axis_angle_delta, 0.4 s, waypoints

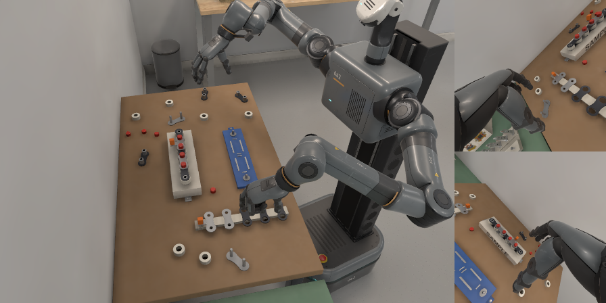R 515 -265 319, 0 0 -100, 100 0 0, 96, tips 17 -13 122, 29 106 124, 6 107 125, -18 107 121. L 609 250 215, 0 0 -100, -91 43 1, 51, tips 17 0 124, 28 -91 125, 6 -44 75, -13 -40 67. Base. Camera 938 768 1012, -30 -66 -69, -90 43 -2

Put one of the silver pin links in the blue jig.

right position: 0.0 0.0 0.0
left position: 4.7 0.5 -8.8; rotation: -0.02 -0.02 -1.00 22.0; gripper: 4.5; thumb: -0.1 -0.3 -0.1; index: 0.0 0.1 -0.1; middle: 0.0 0.0 0.1; ring: 0.0 0.0 0.1
